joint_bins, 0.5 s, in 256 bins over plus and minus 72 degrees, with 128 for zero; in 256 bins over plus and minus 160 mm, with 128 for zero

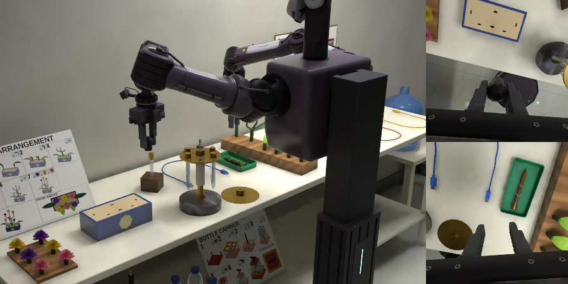R joints 103 18 -128 54 -68 29 108, 635 -226 217, 0 0 -100, 34 -94 0, 40. L joints 144 64 -138 114 -84 20 143, 419 341 329, 0 0 -100, 19 -98 0, 31. Torso joints 761. Base. Camera -1016 1313 967, 71 -61 -35, -65 -76 0

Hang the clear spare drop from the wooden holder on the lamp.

128 128 128 128 128 128 128 93 128 128 128 128 128 128 128 48 128 148 125 149
